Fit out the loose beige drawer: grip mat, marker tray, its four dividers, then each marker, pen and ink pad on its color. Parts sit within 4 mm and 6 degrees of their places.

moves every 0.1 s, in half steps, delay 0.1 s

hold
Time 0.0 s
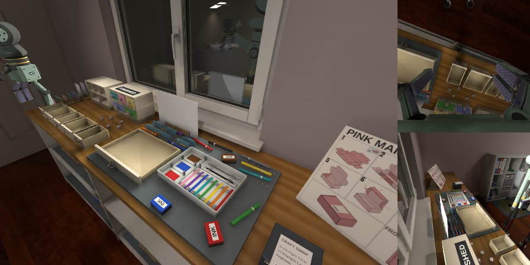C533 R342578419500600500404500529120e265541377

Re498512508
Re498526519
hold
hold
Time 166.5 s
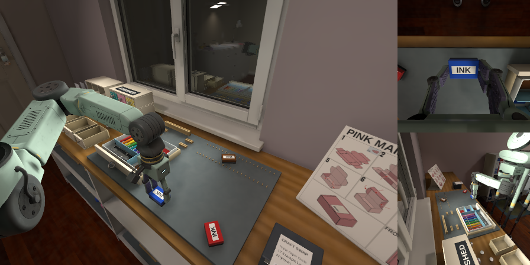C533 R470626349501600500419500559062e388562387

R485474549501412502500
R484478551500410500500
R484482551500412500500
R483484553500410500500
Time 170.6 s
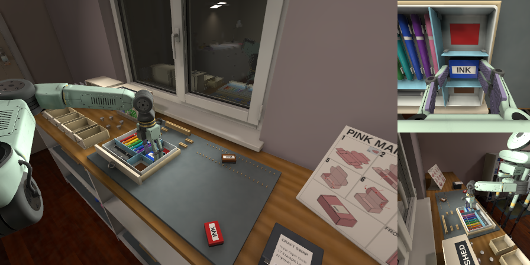C533 R453631403500600500579500438065e367557377

R524454469500514500508
R535466453500542500500
R543478441500572500500
R548488435500588500500
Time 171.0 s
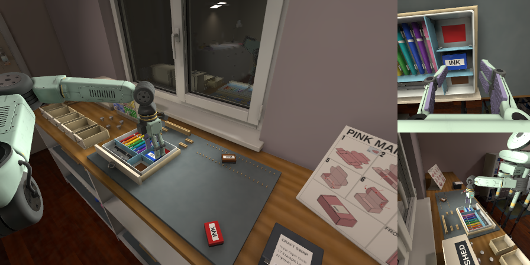C533 R457621397500600500569501428072e369553377

R548492435500592500500
R547496436497590500500
R547498436497590500500
R547500436500590500500
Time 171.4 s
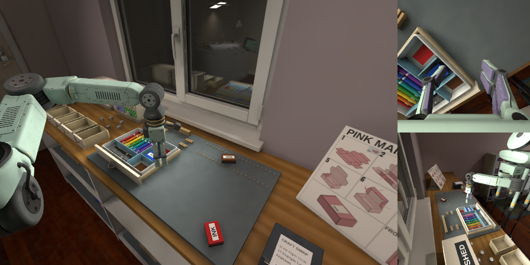C533 R467619384500600500511500401074e377555381

R551500435500592500500
R548502435500590500500
R548504435500592500500
R547504436499590498500
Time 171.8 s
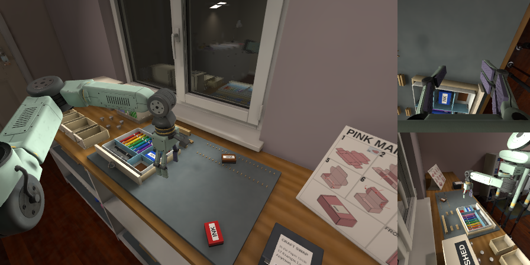C533 R478620368500600501441500419074e392559387

R548504435497590500500
R547504436500590500500
R548504438500590500500
R548506435500592500500
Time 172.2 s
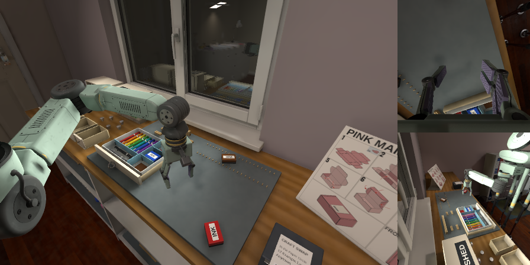C533 R489620355500600500404500473074e407562389

R547506436500588500500
R547506436499590498500
R548506438499592498500
R548506435500592500500
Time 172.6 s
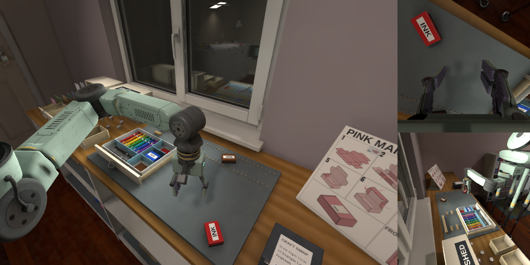C533 R497621343500600500404500529074e419565389

R548506435500592500500
R548506435500592500500e583522479
R546506439499588498500
R540504444499572498500
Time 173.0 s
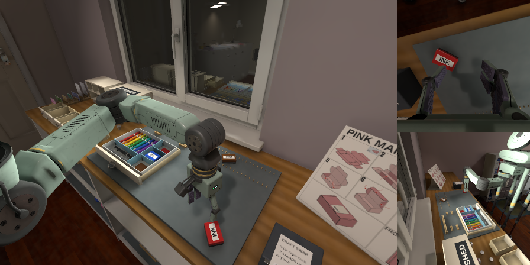C533 R509623328500600500450500587074e441570384

R531502456500554500500
R517500477500528500500
R507500492
hold
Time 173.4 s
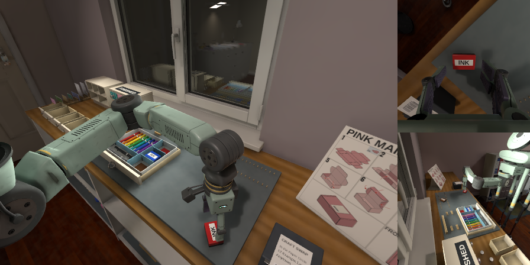C533 R514623320499600500480500598074e448570381

hold
R498522501
R498542504
R498552504
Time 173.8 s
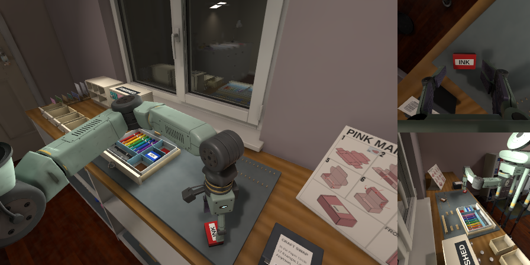C533 R514625320500600500480500598074e448571381

R498546501
R499530498
R500514500500500497500
hold
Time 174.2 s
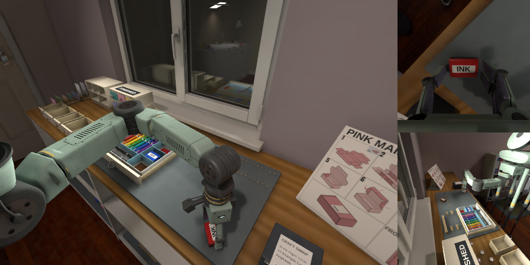C533 R514634321500600500480500598075e447576382

hold
hold
R500500500500500500485
hold
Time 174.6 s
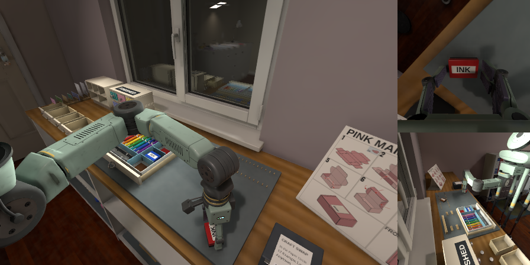C533 R514634321501600500480500598074e447576382

hold
hold
hold
hold
R500500500500500500496
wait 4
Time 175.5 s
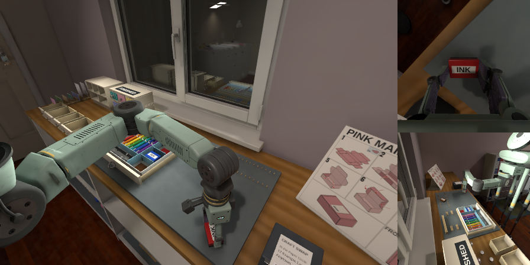C533 R514634321501600500480500598062e447576382

hold
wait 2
R500490500
R500476503
R494462515
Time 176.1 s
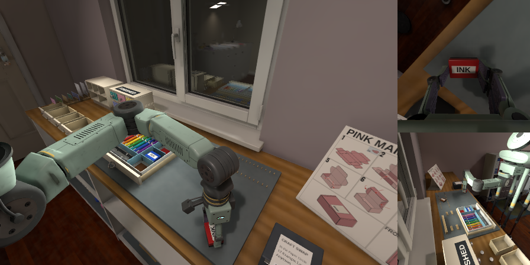C533 R514634321501600500480500598062e447575382

R485456529501492502500
R474460545500464500500
R468466557500434500500
R465474565498418501500
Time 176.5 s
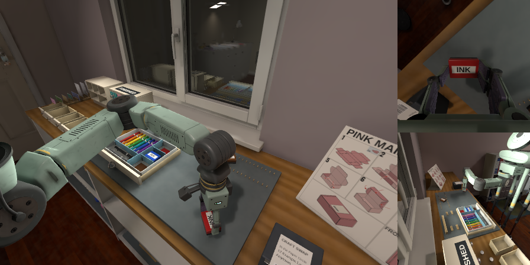C533 R510625328501600500464500593062e438570385

R464478568498416501500
R464484568501416502500
R463486569501416502500
R464486571500414500500
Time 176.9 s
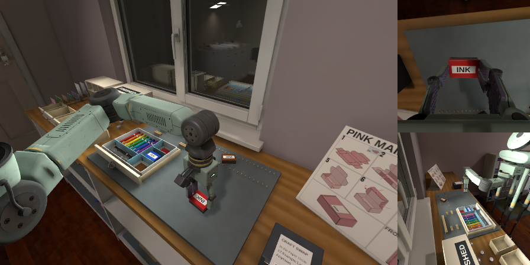C533 R503621340501600500421501562062e427567388

R464488568500416500500
R464490571501414502500e432488504
R464492571501416502500e440492501
R463492569500416500500e442488497
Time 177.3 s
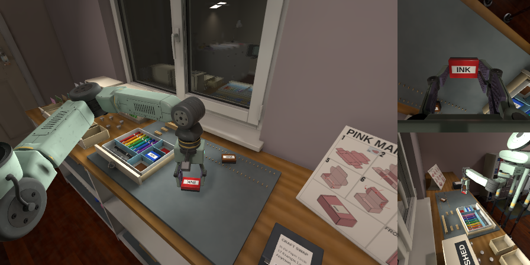C533 R495618357500600500400500496062e409563389

R463494569500418500500
R463496569500416500500
R464496571500416500500
R464496571501416502500
